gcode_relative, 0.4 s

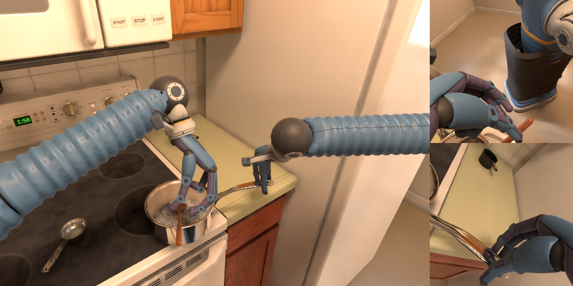R 581 272 123, 0 -3 -100, 96 29 0, 31, tips 15 21 145, 23 67 142, 5 68 142, -11 65 138. L 375 448 211, -50 23 -83, -8 95 31, 27, tips 15 -22 144, 23 -64 142, 6 -63 142, -9 -33 66. Camera -33 323 631, 84 12 -53, 15 -99 1

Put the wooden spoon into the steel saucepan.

T1 G91 G1 X-1.5 Y-1.3 Z39.7 A0.0 B0.0 C0.0 S51.4
T1 M100 (thumb) -0.1 -7.0 -1.2
T1 M100 (index) 0.0 5.7 0.0
T1 M100 (middle) 0.3 5.9 0.0
T1 M100 (ring) 0.0 6.2 0.0
T2 G91 G1 X-19.7 Y-6.3 Z35.2 A0.0 B0.0 C0.0 S44.1
T2 M100 (thumb) -0.3 5.5 0.2
T2 M100 (index) 0.0 -3.5 -0.7
T2 M100 (middle) 0.0 -4.4 0.0
T2 M100 (ring) 0.0 0.4 2.0
